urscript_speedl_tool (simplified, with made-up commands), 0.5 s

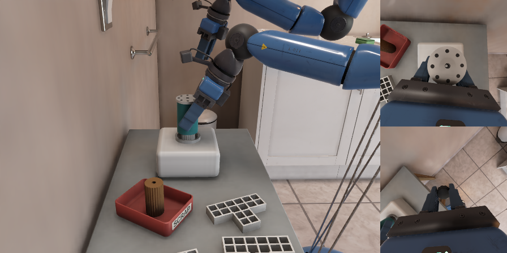R 42 212 1032, -31 93 18, 52 0 85, 28. L -3 300 708, -52 85 8, 16 0 99, 55. Base. Camera 428, 0 41 91, 100 -1 0

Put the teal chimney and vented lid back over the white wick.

right: speedl(in_tool([0.000, 0.000, 0.000, 0.00, 0.00, 0.00]), a=5)
right: rq_move(255)
left: speedl(in_tool([-0.008, 0.000, 0.012, 0.00, 0.00, 0.00]), a=5)
left: rq_move(111)
set_base([0.000, 0.000, 0.000])
